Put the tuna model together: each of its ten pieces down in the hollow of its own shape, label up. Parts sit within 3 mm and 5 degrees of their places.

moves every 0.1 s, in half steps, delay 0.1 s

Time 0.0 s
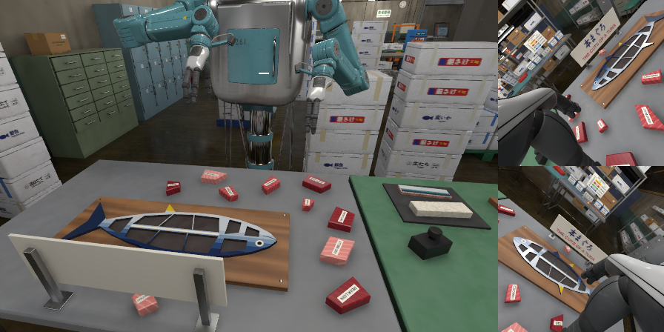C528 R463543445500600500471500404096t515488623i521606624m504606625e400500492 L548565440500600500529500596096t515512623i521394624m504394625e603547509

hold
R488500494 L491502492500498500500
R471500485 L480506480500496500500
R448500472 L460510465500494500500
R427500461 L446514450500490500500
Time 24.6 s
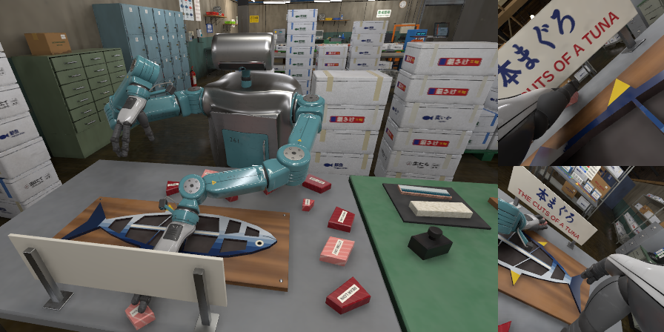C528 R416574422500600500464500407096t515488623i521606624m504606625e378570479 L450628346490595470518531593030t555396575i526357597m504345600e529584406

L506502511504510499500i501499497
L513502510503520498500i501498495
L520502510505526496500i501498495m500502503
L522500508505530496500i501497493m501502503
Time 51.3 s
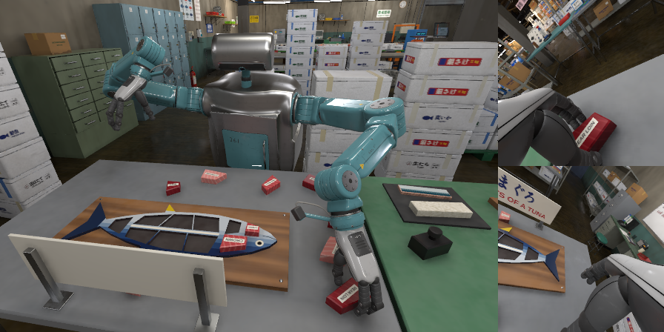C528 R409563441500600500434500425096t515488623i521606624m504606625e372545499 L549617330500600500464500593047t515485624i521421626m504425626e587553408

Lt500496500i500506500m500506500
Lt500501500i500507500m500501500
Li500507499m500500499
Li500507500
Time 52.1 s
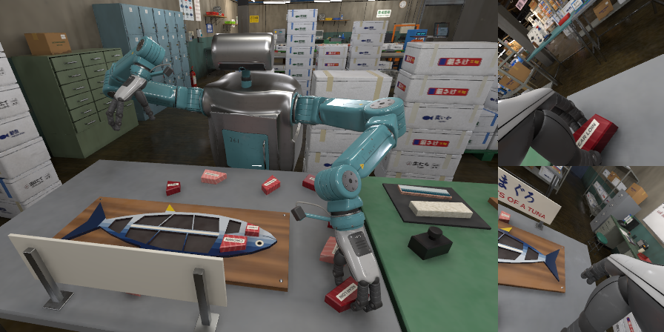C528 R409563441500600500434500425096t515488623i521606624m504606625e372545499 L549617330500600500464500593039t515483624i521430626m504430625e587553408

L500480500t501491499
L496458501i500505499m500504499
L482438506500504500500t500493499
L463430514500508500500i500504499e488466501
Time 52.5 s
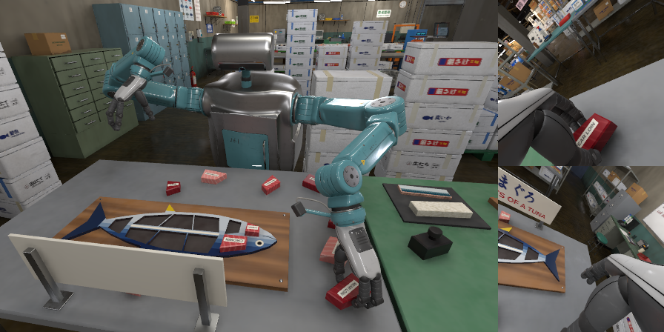C528 R409563441500600500434500425096t515488623i521606624m504606625e372545499 L549613330500600500464500593038t515483624i521430625m504430625e588551409

L428442525500512500500t500493499m500503499e475466497
L399464533500516500500e459472489
L385482538500520500500t500493499e451480485
L384492539500520500500e448488485
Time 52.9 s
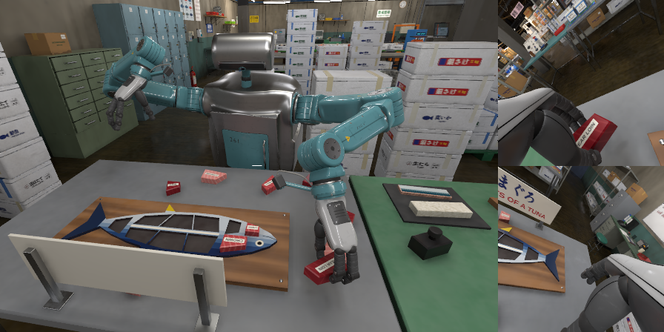C528 R409563441500600500434500425096t515488623i521606624m504606625e372545499 L535601335500600500472500596038t515483624i521430625m504430625e583545408

L382498540500520500500e443490486
L382500540500522500500i500503500e435492485
L382500540500522500500e429492487
L382500540501520502500t500494499e427492491
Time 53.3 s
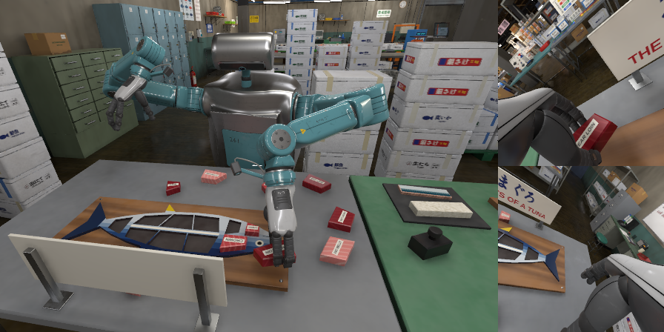C528 R409563441500600500434500425096t515488623i521606624m504606625e372545499 L510600344500600500487500599038t515483624i521430625m504430625e571542405

L382500540501520502500e425494495
L384498539500520500500e416498496
L384498539500520500500e414502500
L384500539500520500500e416504506
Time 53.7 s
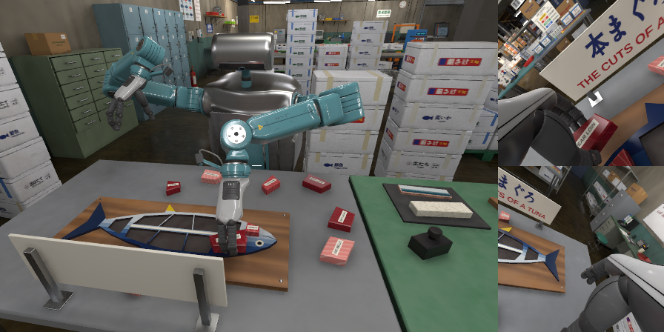C528 R409563441500600500434500425096t515488623i521606624m504606625e372545499 L485600352500600500502500600038t515483624i521430626m504430625e554541404

L382500540498522501500e415506510
L382498540498522501500e409508517
L384500539500520500500
L385498538500520500500
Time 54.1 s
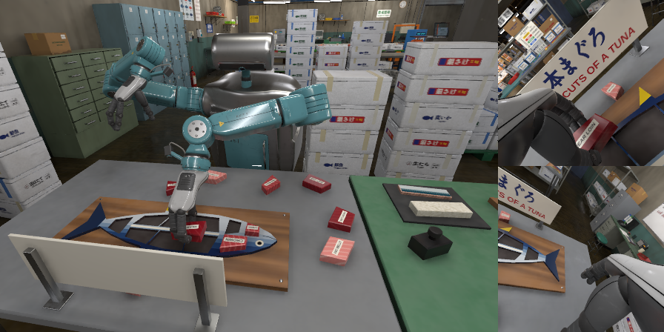C528 R409563441500600500434500425096t515488623i521606624m504606625e372545499 L460601361500600500518500598038t515483624i521430626m504430625e535543406

L393502538498518501500
L403504535498518501500e422542530
L416508529500516503500e432552527
L432516523500512503500e441552528
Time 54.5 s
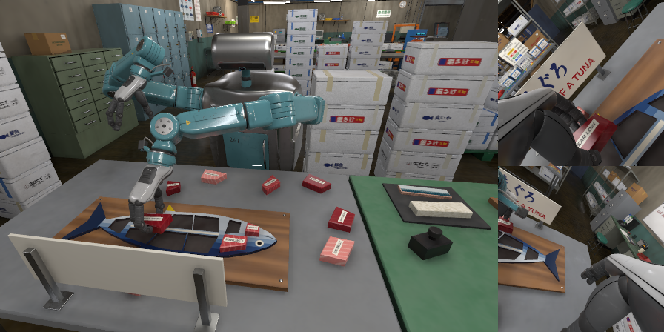C528 R409563441500600500434500425096t515488623i521606624m504606625e372545499 L437601369500600500531500595038t515483624i521430626m504430625e516549412

L457528513498506501500e460544521
L481538507e482538509
L496534501500502500500
L499522498
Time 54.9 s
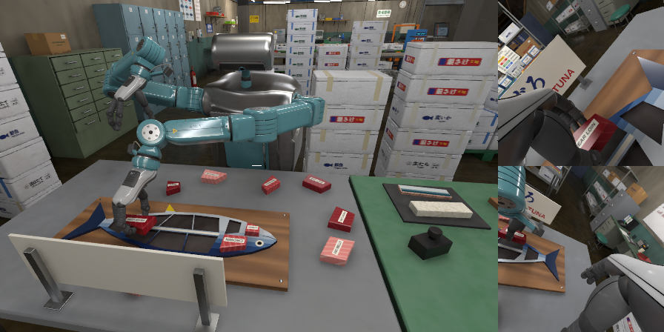C528 R409563441500600500434500425096t515488623i521606624m504606625e372545499 L427606372500600500536500593038t515483624i521430626m504430625e507559417

L500512500498500501500
hold
hold
hold
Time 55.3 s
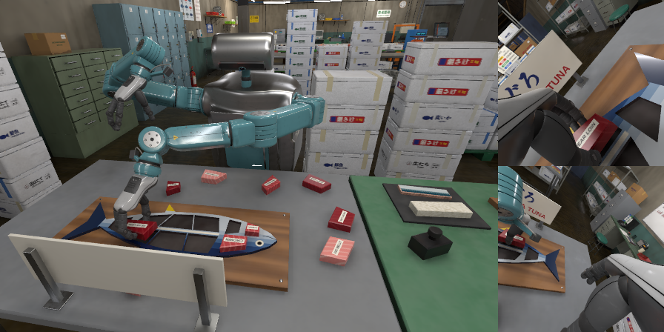C528 R409563441500600500434500425096t515488623i521606624m504606625e372545499 L427610372500600500537500593038t515483624i521430626m504430625e507561416

L500500500500502500500
L500504500
L501510502
L501514502
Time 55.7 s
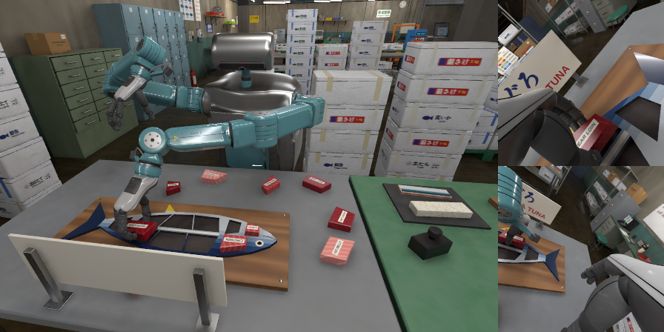C528 R409563441500600500434500425096t515488623i521606624m504606625e372545499 L427610372500600500537500593038t515483624i521430626m504430625e508561416

L500516500
L500514500
L500508500
hold
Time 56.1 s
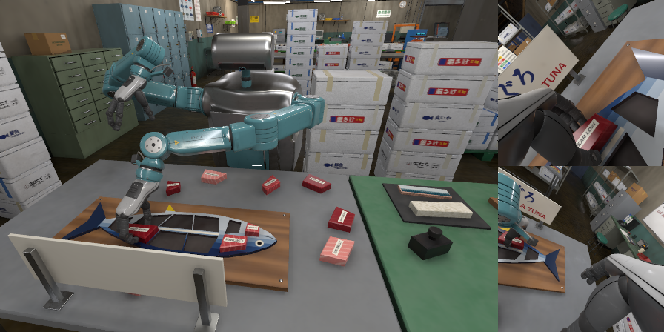C528 R409563441500600500434500425096t515488623i521606624m504606625e372545499 L427613373500600500537500593038t515483624i521430626m504430625e508563416

hold
R506504501500488500500t500505501i500495501m500494500e499500508 L501502502t499497500i500502500m500502500
R514508502500476500500t500511501i500489501m500489500e496496524 Lt500499500i499500500m500501500
R521514504500464500500t500508501i500491501m500488500e493498533 L501502504t500501500i500499500m500499500
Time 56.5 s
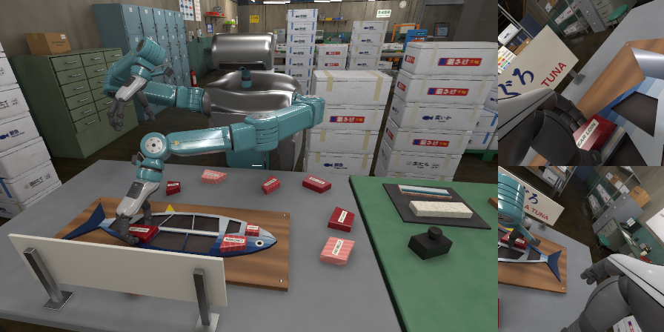C528 R410563441500600500438500422096t515491624i521602625m504603625e372545500 L427613373499600500537501593039t515484624i521430626m504430625e508563416

R525518503500452500500t500506500m500495500e489506539 L501498504t500502500i500498500m500498500
R532522506500440500500t500501500e490516536 L502484503t500502500i500498500m500497500
R535524506500434500500t500509501i500495501m500498500e488528530 L501464502t500503500i500497500m500497500
R536526505499432498500t500502500i500499500e489536521 L502438499t500501500
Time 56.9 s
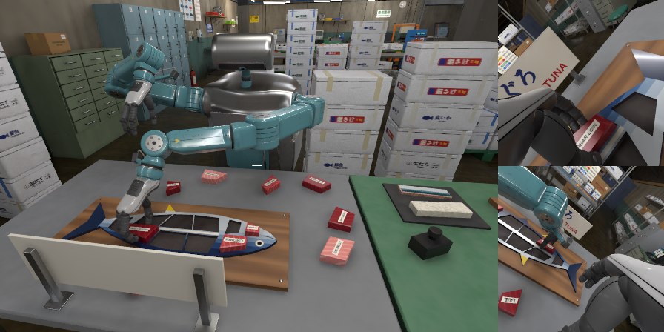C528 R416567442499600501471500404082t515498624i521595626m504595625e370546507 L428611373500600500537500593043t515485624i521427626m504427626e509562415

R538526506500432497500t500505500i500498500m500498500 L506418501t500498500i500496500m500497500
R538526506500432497500t500512500i500493500m500496500 L518402501502504499500
R536526505500432500500t499500500i500501500m500499500 L536396500502506499500
R536526505500432500500t500496500i500501500 L562408498500508500500e567446469
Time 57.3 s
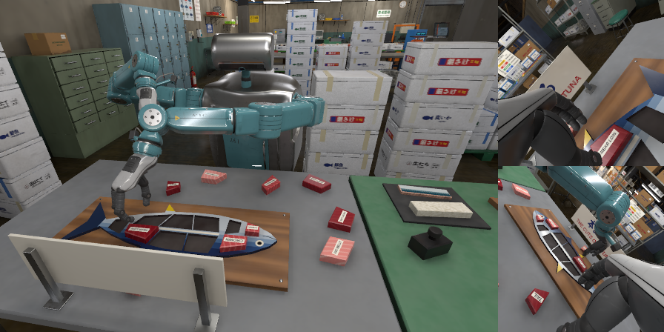C528 R424573443500600500521500402068t515508625i521590626m504592625e368553511 L430593373500600500539500592046t515485624i521423626m504424626e510554415

R538526506500432500500i500503499 L583426499500510500500t500499500e592456459
R538526506500432500500m500501500 L602454497500512500500e611474454
R536526505502432499500 L612478497502514499500e625490459
R536526505502432499500 L619496497502516499500e628500467
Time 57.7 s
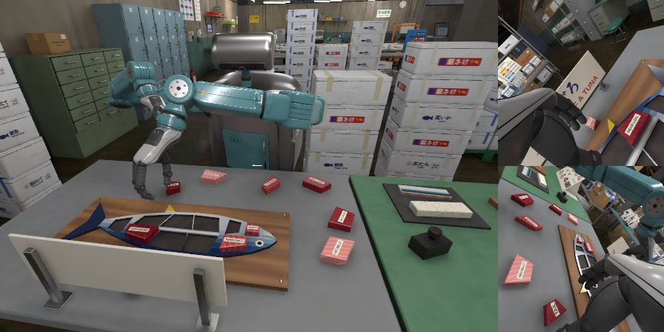C528 R432578445499600500565500424076t515502625i521592625m504592625e368557509 L448580373499600499546501589045t515484624i521423626m504423626e528545407

R536526505500432500500 L620500498502516499500
R538526506500432500500 L618502499502516499500
R536526505500432500500 L617504498503514498500
R536526505500430500500 L614504498503514498500
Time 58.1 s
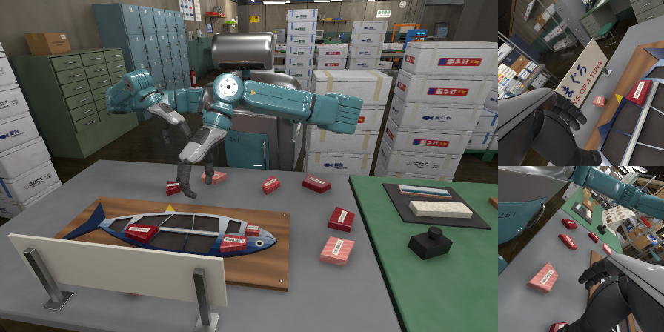C528 R439584446500600501594500465076t515501625i521592625m504593625e369561500 L473579372499600499556501583045t515484624i521423626m504423626e556547402

R538526506500430500500 L608502500502514499500e606516516
R538526506500432500500 L594502498502512499500e593510522
R536526505500432500500e533514432 L579502497502510499500
R536528505500432500500e539514432 L560502499502508499500
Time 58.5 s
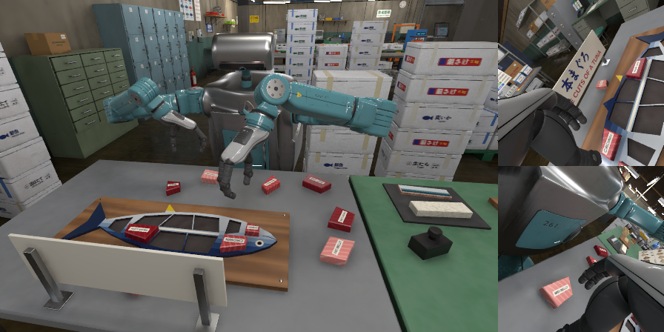C528 R447590447500600500599500515076t515501625i521592625m504593625e374566486 L495579372500600499563500577045t515484624i521423626m504423626e578550405

R538528506500432500500e546516432 L546502500502506499500
R538530506500432500500e548510435 L527502499500504500500
R536534505500434500500e551508438
R535534503500436500500e553512441
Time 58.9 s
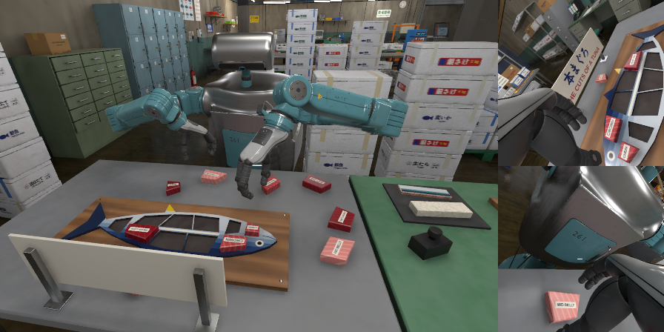C528 R455596448500600500580500561076t515501625i521592625m504593625e383569472 L503580372500600499566501575045t515484624i521423626m504423626e587552408

R534534504500440500500e555518447
R529536505500446500500e550518456
R524536504498456501500
R515538503500470500500
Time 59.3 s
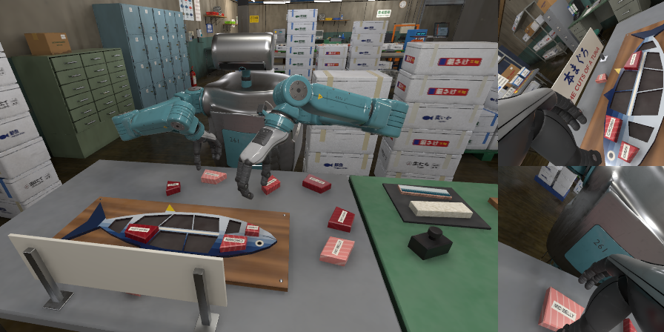C528 R462603449500600501547499588076t515501625i521592625m504593625e394572461 L503580372500600500566500575045t515484624i521423626m504423626e587552408

R511534501500482500500
R504522502
hold
R500500500
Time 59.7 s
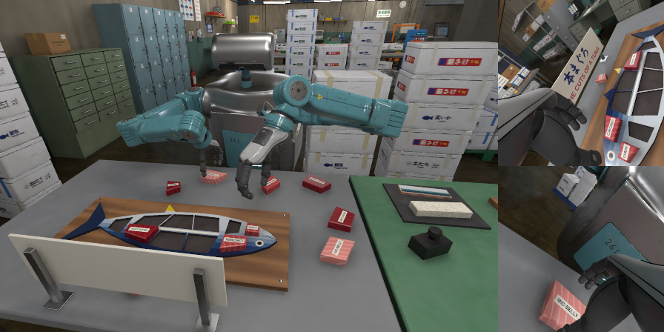C528 R464609449500600501537499593076t515501625i521592625m504593625e399576458 L503580372500600500566500575045t515484624i521423626m504423626e587552408

hold
R500502500t500501500i500496500m500497500
R500518500t500503500i500494500m500495500
R500534500i500494500m500495500
R500538500t500503500i500494500m500495500
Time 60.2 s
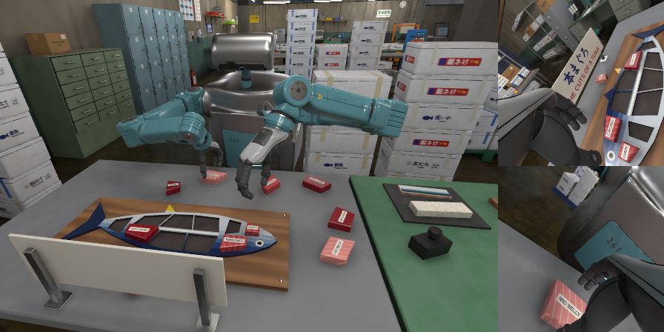C528 R464611449500600500537500593071t515503625i521588625m504589625e399577458 L503580372500600500566500575045t515484624i521423626m504423626e587552408

R500532500t500503500i500494500m500495500
R500518500t500503500i500494500m500495500
R500508500t500503500i500495500m500495500
Rt500503500i500495500m500495500
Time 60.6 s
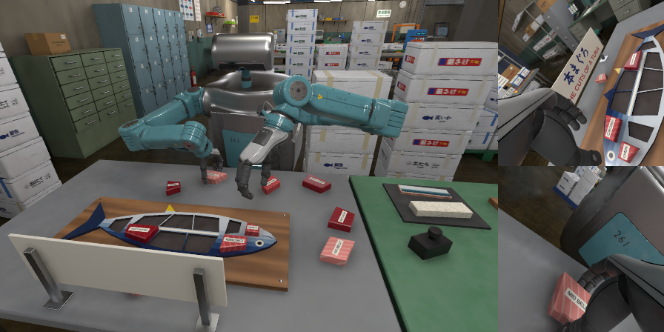C528 R464617449500600501537500593061t515506625i521581625m504583625e399581459 L503580372500600500566500575045t515484624i521423626m504423626e587552408

Rt500503500i500495500m500495500
Rt500504500i500495500m500495500
Ri500499500m500495500
Rt500499500i500501500m500495500
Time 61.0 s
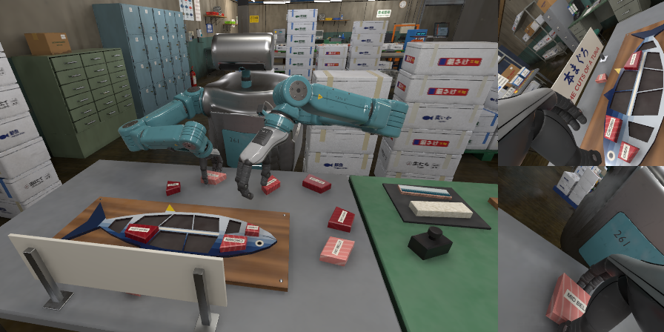C528 R464617449500600500537500593054t515509625i521577625m504578625e399581459 L503580372500600500566500575045t515484624i521423626m504423626e587552408

Rt500502500i500498500m500499500
Rt500507499i500495499m500499499
Rt500512499i500493499m500498499
hold
Rt500512499i500492499m500495499
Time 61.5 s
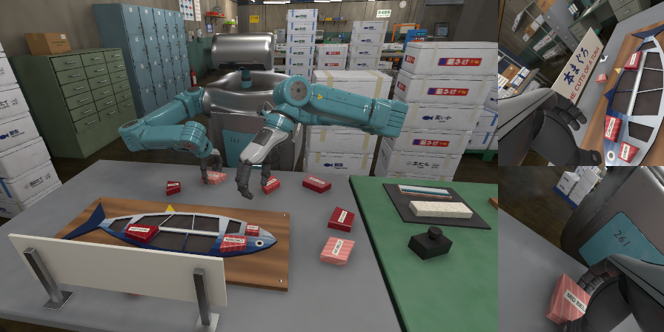C528 R464617449500600500537500593052t515509624i521576625m504577625e399581459 L503580372500600500566500575045t515484624i521423626m504423626e587552408

R500496500
R500478500t501510499i500493499
R500458497500502500500t501509500
R497442487500516500500i499494500m500496500e493462498
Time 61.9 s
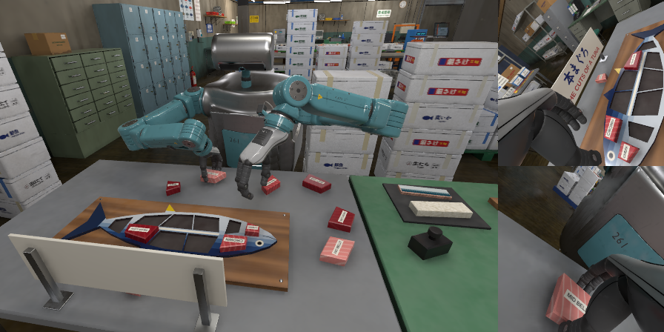C528 R464614449500600500537500593052t515510624i521576625m504576625e399580459 L503580372500600500566500575045t515484624i521423626m504423626e587552408

R495436474500534500500
R491448459500554500500t500509500m500497500
R488468449500566500500i500495499m500497499
R487482444500570500500
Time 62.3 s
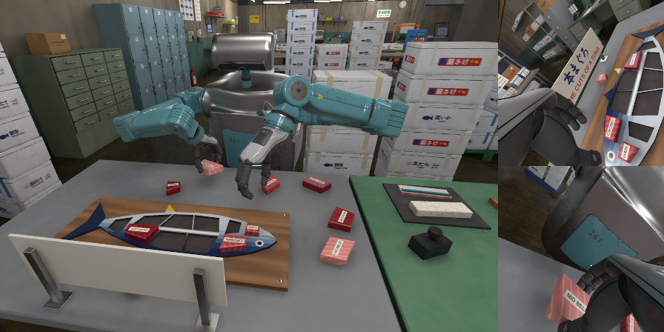C528 R463603443500600500563500578052t515509625i521576626m504576626e396573460 L503580372500600500566500575045t515484624i521423626m504423626e587552408

R488488446500572500500e470488526
R488492446500572500500e471486525
R488496446499570498500e472490526
R488500446499570498500e476492524
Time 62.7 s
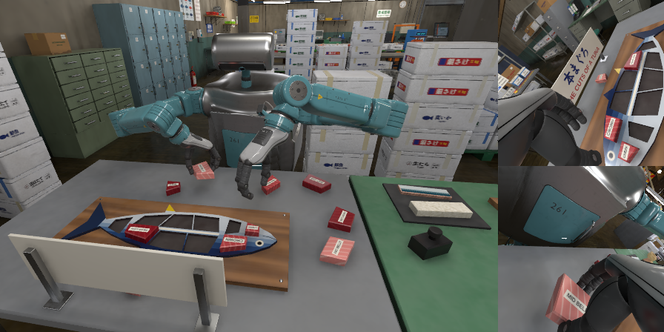C528 R460601431500600501593500536052t515509625i521576625m504576626e390570465 L503580372500600500566500575045t515484624i521423626m504423626e587552408

R488500446498572501500
R488500446498572501500
R488498446497572500500
R488498446499570498500
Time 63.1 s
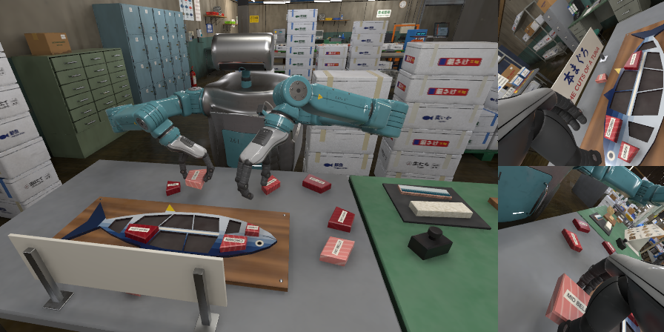C528 R458601419500600501599500484052t515509625i521576625m504576626e385569469 L503580372500600500566500575045t515484624i521423626m504423626e587552408

R488500446500570500500
R488500446500572500500e500474500
R490500447498572501500e503472498
R490500447498570501500e510476490
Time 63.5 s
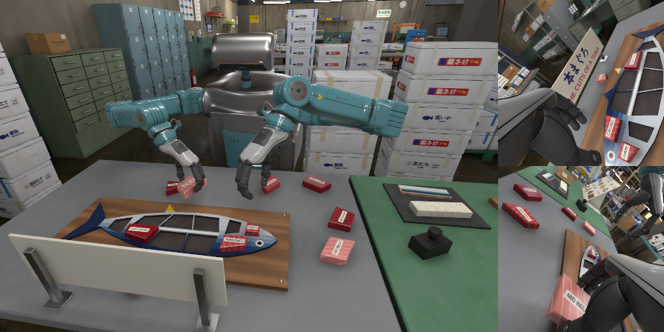C528 R455601408501600501577500437052t515509625i521576625m504576626e384565470 L503580372500600500566500575045t515484624i521423626m504423626e587552408

R491500446498570501500e518480481
R490502445498572501500e523480477
R490504447498572501500
R489504450498566501500
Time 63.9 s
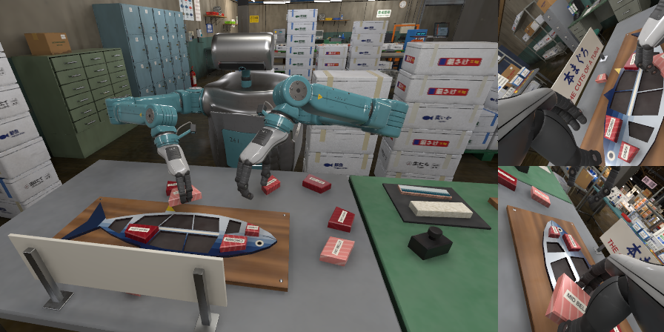C528 R453601396501600501536500407052t515509625i521576625m504576626e388561467 L503580372500600500566500575045t515484624i521423626m504423626e587552408

R492508453498560501500 L500500500
R491510459498554501500
R494514466500544503500
R497526480500528503500
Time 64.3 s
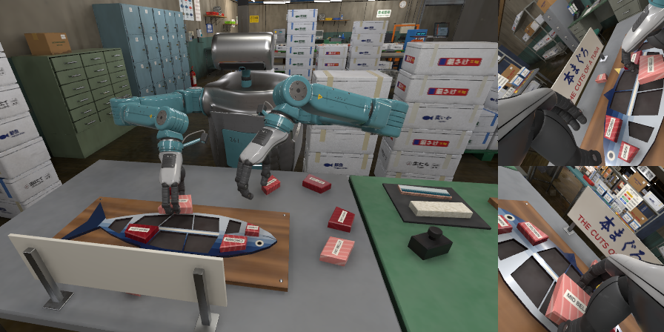C528 R451603387501600500494500400052t515509625i521576625m504576626e395559460 L503580372500600500566500575045t515484624i521423626m504423626e587552408

R500536490498514501500
R498534497e502510496
R500524500
R500510500500500500500
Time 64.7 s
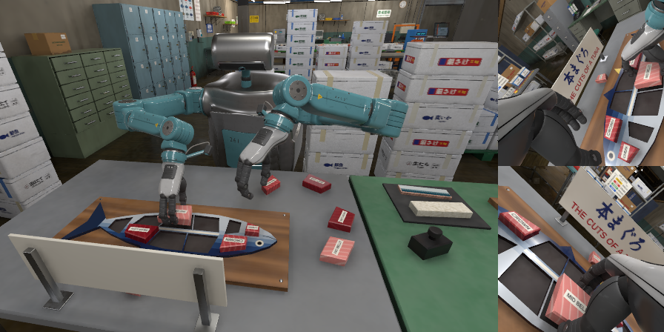C528 R450609385500600499484499401052t515509625i521576625m504576626e398562458 L503580372500600500566500575045t515484624i521423626m504423626e587552408

hold
hold
hold
R503502500
R503504500
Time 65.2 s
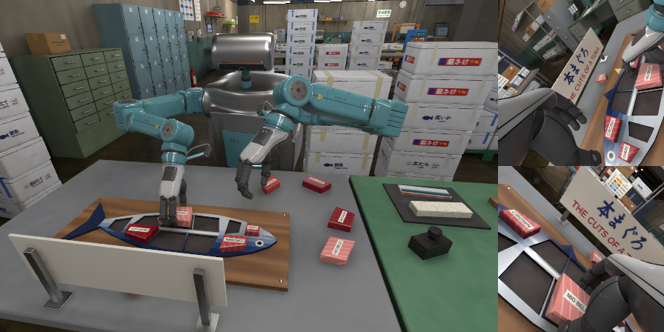C528 R450610385500600500484500401052t515509625i521576625m504576626e398562458 L503579372500600500566500575045t515484624i521423626m504423626e587552408

R503506500
R500508500
R500512500
R500514500
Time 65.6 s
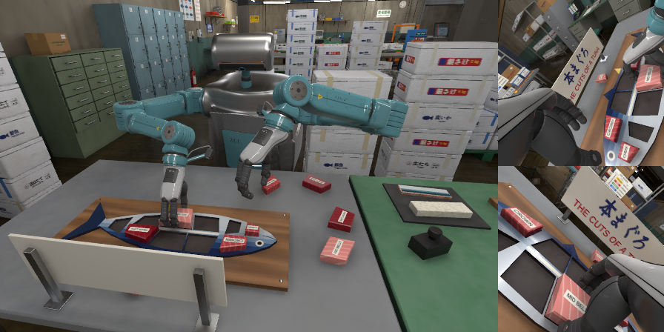C528 R451612385500600500485500401052t515509625i521576625m504576626e398563457 L503580372500600500566500575045t515484624i521423626m504423626e587552408

R501510502
hold
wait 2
Rt500504500i500497500m500498500
R500504503t500499500i500499500m500499500
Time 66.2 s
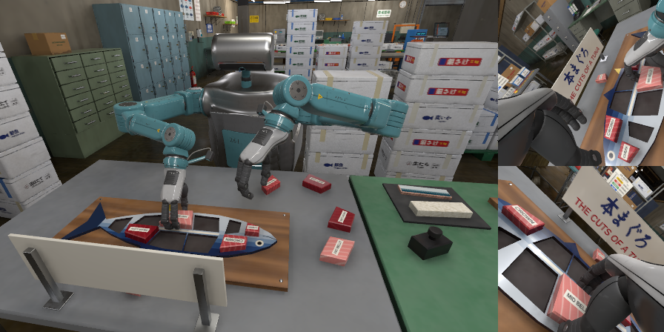C528 R451613385500600499485499401052t515509625i521576625m504576625e398564457 L503579372500600500566500575045t515484624i521423626m504423626e587552408

Ri500501500m500501500
R501500504t500499500i500502500m500502500
R501484504t500498500i500503500m500503500
R498462504502496499500t500497500i500503500m500503500
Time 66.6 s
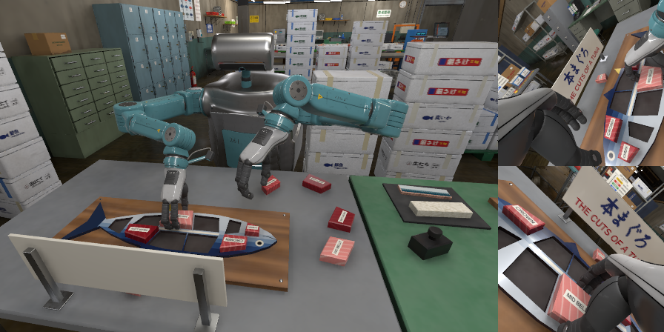C528 R451613385500600499485499401055t515508625i521578625m504578625e398564457 L503580372500600500566500575045t515484624i521423626m504423626e587552408

R493448518500480500500t500495500i500509500m500509500
R486448534500462500500t500498500m500507500
R481462547500444500500t500501500i500505500
R477478556500434500500e441496558
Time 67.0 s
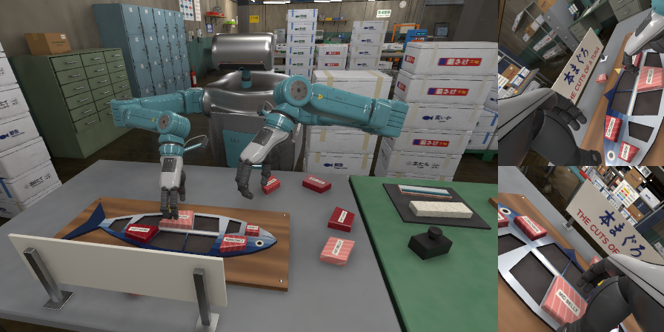C528 R450604389500600500499500400067t515504625i521586626m504586626e393560461 L503579372500600500566500575045t515484624i521423626m504423626e587552408

R477488558500430500500
R476492561502430499500
R476496561502430499500t500501500
R476500561502428499500
